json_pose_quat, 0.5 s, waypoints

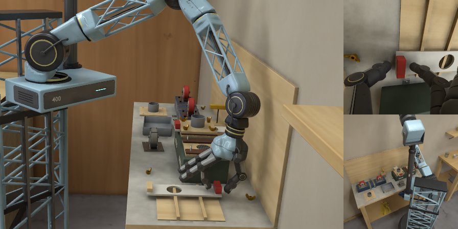R 703 170 43, -14 -12 -98, -74 -65 18, 42, tips 0 -34 176, 30 125 157, 0 31 178, -30 125 157. Camera 1332 -962 672, -57 77 -30, 79 61 6
{"arm": {"position": [0.703, 0.170, 0.043], "rotation": [0.082, 0.907, -0.412, -0.038], "gripper": 0.042, "thumb": [0.000, -0.034, 0.176], "index": [0.030, 0.125, 0.157], "middle": [0.000, 0.031, 0.178], "ring": [-0.030, 0.125, 0.157]}}

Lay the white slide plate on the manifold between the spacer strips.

{"arm": {"position": [0.703, 0.169, 0.041], "gripper": 0.027, "thumb": [0.000, -0.027, 0.175], "middle": [0.000, 0.023, 0.178], "ring": [-0.030, 0.126, 0.157]}}
